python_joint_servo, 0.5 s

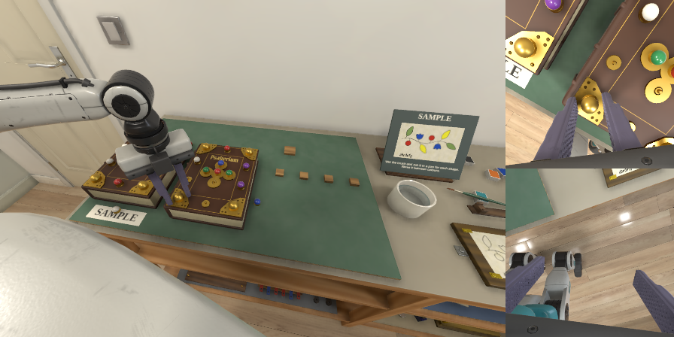R joints 152 67 -115 118 -54 108 -119, 311 -309 295, 0 0 -100, -17 -98 0, 128. L joints 113 84 -112 133 92 -89 107, 312 336 85, 0 0 -100, 85 -52 0, 36. Torso joints 329. Base. Head 27 46. Camera 142 37 479, 62 32 -72, 46 -89 0
right.servo_j([2.649, 1.174, -2.012, 2.062, -0.951, 1.882, -2.069])
right.gripper.move(0.128)
left.servo_j([1.978, 1.473, -1.954, 2.330, 1.611, -1.560, 1.871])
left.gripper.move(0.036)
torso.move(0.329)
base.move(0.000, 0.000, 0.000)
head.move(0.473, 0.803)

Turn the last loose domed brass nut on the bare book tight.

left.servo_j([1.977, 1.473, -1.953, 2.330, 1.611, -1.561, 1.854])
left.gripper.move(0.012)
